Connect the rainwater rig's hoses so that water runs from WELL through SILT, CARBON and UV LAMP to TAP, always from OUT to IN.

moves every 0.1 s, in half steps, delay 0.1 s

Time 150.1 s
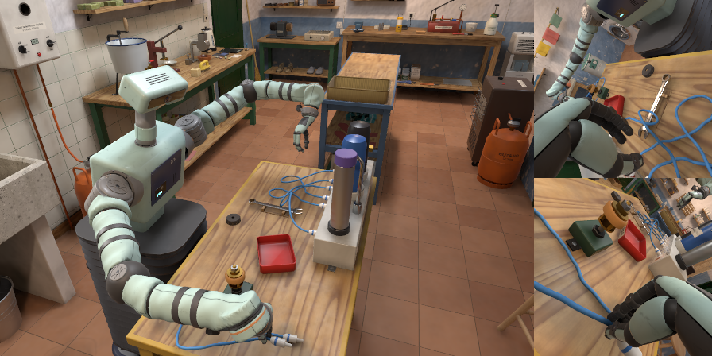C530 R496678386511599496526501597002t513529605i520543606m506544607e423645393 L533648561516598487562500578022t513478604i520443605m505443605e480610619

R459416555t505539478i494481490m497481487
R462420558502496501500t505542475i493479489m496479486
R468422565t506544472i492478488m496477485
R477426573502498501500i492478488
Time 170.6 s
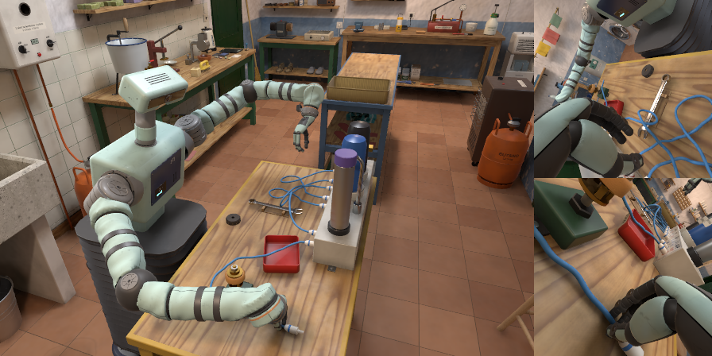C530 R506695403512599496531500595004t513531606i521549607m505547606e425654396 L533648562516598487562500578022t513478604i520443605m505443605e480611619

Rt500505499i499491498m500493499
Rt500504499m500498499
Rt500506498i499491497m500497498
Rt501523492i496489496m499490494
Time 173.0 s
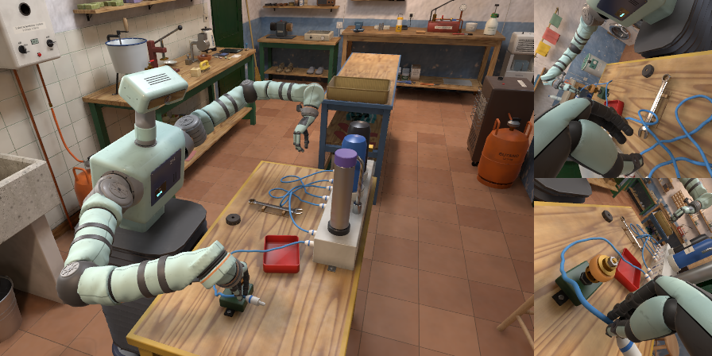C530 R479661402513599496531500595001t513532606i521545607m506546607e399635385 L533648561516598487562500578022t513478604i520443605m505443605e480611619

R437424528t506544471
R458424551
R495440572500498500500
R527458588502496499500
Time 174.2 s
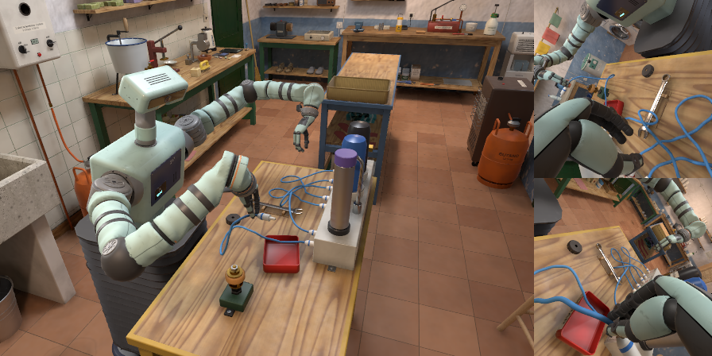C530 R493638452516599495523501597001t513532606i521545606m506546607e429628396 L533648561516598487562500578022t513478604i520443605m505443605e480611619

R554480589501496496500
R554480589501496496500
R554480589501496496500
R554482589501496496500
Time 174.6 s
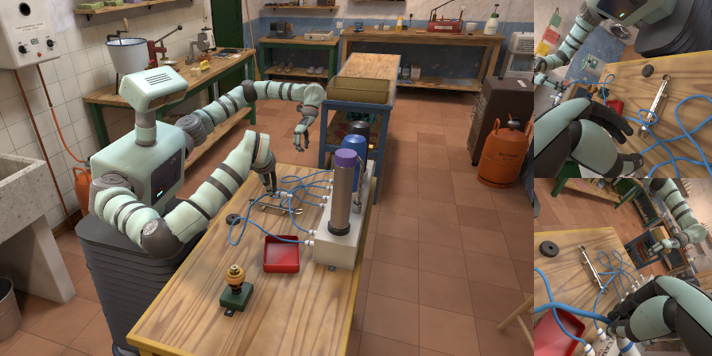C530 R504635469517598496521501598001t513532606i521545606m506546607e442625405 L533648562516598487562500578022t513478604i520443605m505443605e480611619

R554490589501496496500
R552502589501496496500
R549524584501496496500
R544546575500496494500
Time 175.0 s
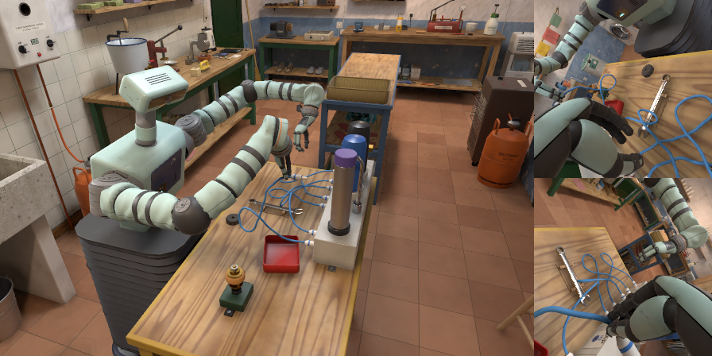C530 R516636491519598496517500599001t513532606i521545606m506546607e457623426 L533648562516598487562500578022t513478604i520443605m505443605e480611619

R533570559500496494500
R525588545501496496500
R518596534501496496500
R513598530499496496500
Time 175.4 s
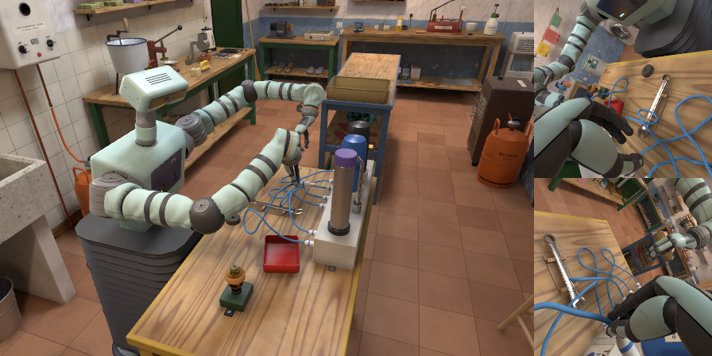C530 R522651502522598497514500599001t513532606i521545606m506546607e461631433 L533648562516598487562500578022t513478604i520443605m505443605e480611619

R511598526499496498500
R513598523501498498500
R514600519501498498500
R516596512
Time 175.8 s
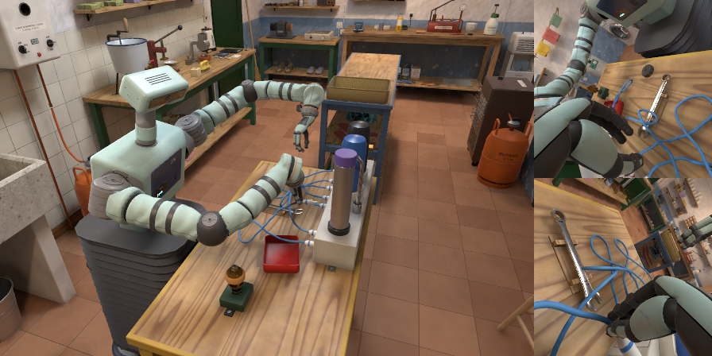C530 R526674508523597497512500599001t513532606i521545606m506546607e462645438 L533648562516598487562500578022t513478604i520443605m505443605e480611619

R514572504
R508546498
R501522498t506542474i493478489m497477486
Rt504536480i494481491m498481488
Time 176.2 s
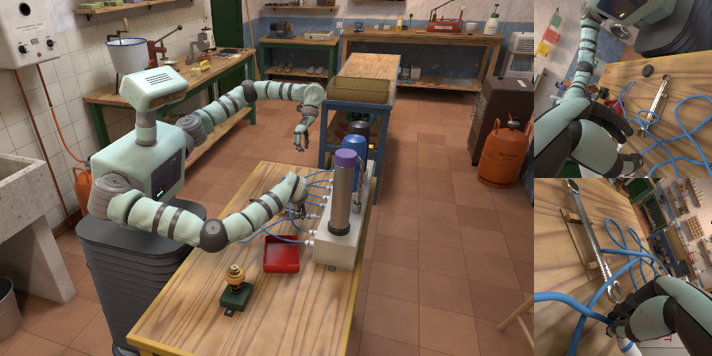C530 R529689509524597498511500599001t513532606i521545606m506546607e461655442 L533648562516598487562500578022t513478604i520443605m505443605e480611619

R498496499t503529486i496485493m498484491
Rt502526490i496487495m498486493
hold
hold
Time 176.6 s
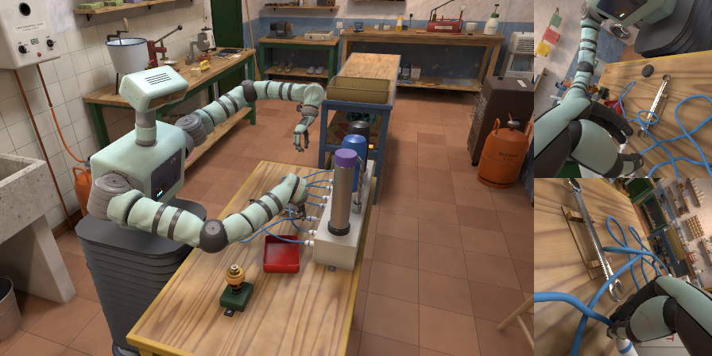C530 R529689509524597497511500599001t513531606i520544606m508546607e461655443 L533648562516598487562500578022t513478604i520443605m505443605e480611619

Rt502528489i497487495m496485492
Rt502529489
hold
hold
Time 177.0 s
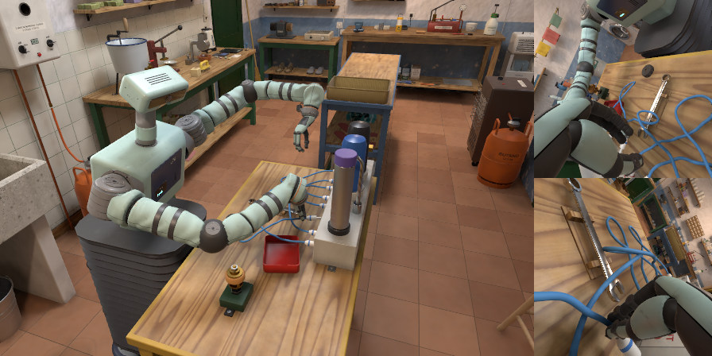C530 R529689509524597497511500599001t513531606i520543606m506545607e461655442 L533648562516598487562500578022t513478604i520443605m505443605e480611619

hold
hold
R501494489
R505492482
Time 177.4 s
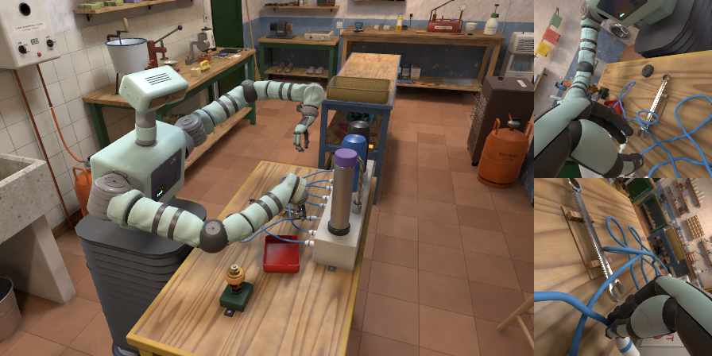C530 R529688508524597497511500599001t513531606i520544606m505544607e461655442 L533648562516598487562500578022t513478604i520443605m505443605e480611619

R508494485
R508496492
R509494495
R512492499
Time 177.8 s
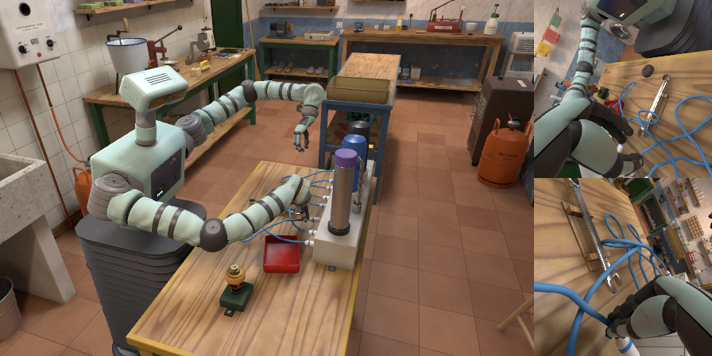C530 R532688506524597498511500599001t513531606i520544606m505544607e461654443 L533648562516598487562500578022t513478604i520443605m505443605e480611619

R513490501
R514490498t503531487i496486494m499485491
R514494492t503534485i495484493m498483490
R517498487t504538481i494482491m498482488
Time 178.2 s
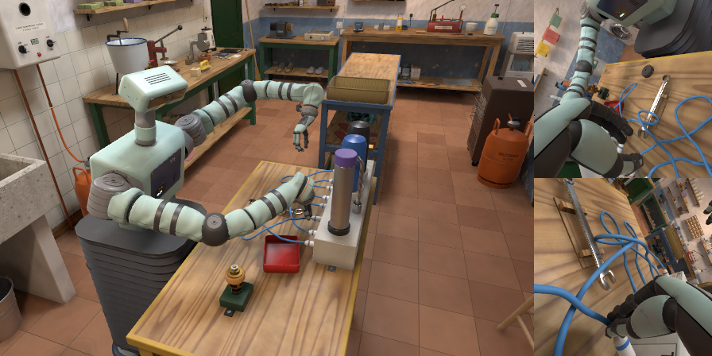C530 R534686506524597498511500599000t514531606i522544606m505544607e463652446 L533648562516598487562500578022t513478604i520443605m505443605e480611619

R516500489t504542478i492481491m498480487
R517500487t504545474i491479489m497478485
R524500481t505547471i490476488m496476484
R527502478t504542476i491478489m497478486
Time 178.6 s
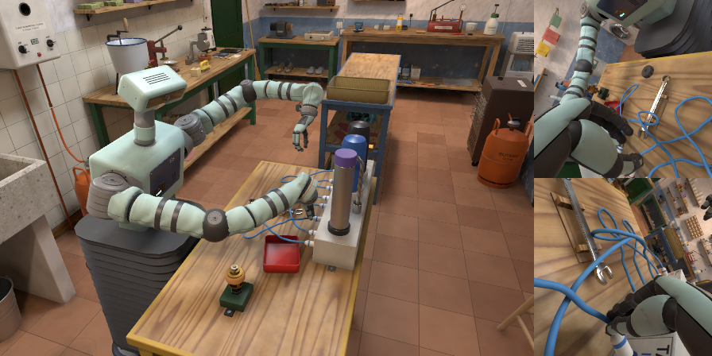C530 R537686506523597498510499599000t514533606i522545607m506544607e463651449 L532648562516598487562500578022t513478604i520443605m505443605e480611619

R525504478t503538481i492480491m497481488
R516506483t502533485i493482493m497482490
R503504489t500528489i493485494m497485492
R493504496t500523492i494486495m498486493
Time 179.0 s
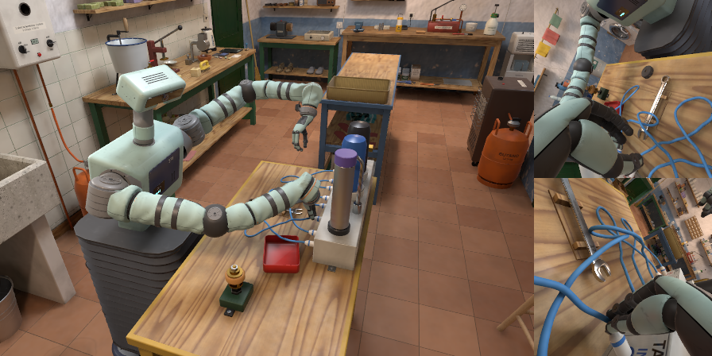C530 R537686506523597498510499599000t515534606i523546606m506545607e464650451 L532648562516598487562500578022t513478604i520443605m505443605e481611619

R488502501t499517494i496489496m498489495
R487498504t499514496i499489497m499491496e498498484
R492498500t498514496e500494494
R498498499t498516495e502498506
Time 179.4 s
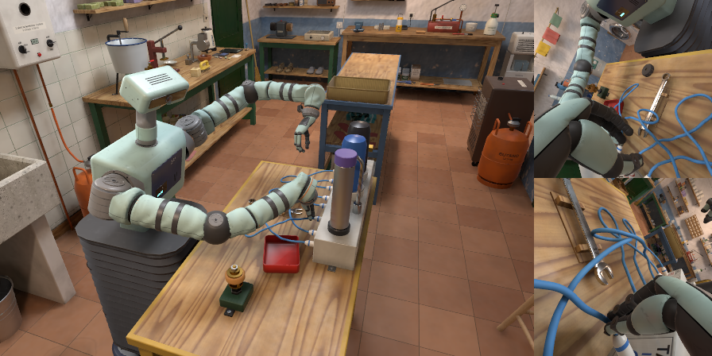C530 R536686506524597498511500599000t516532606i522545607m505543607e463651447 L534648561516598487562500578022t513478604i520443605m505443605e481611619

Rt497517494i496489496m499491495e501500510
Rt497519494m498490495
Rt497520494i495488496
Rt497521493i494488495m497489494
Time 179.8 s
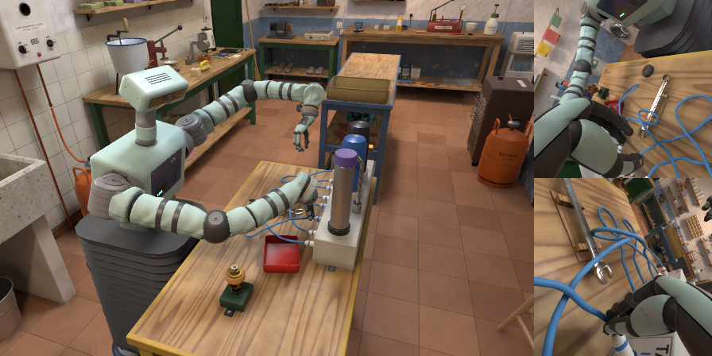C530 R536686506524597498511500599000t517532607i524545607m506543607e463650447 L533648562516598487562500578022t513478604i520443605m505443605e480610619

Rt497522493
Rt498514496i496493498m500495496
R499496496t498500498i499504499m503504498
Rt498491498i499511499m504514499
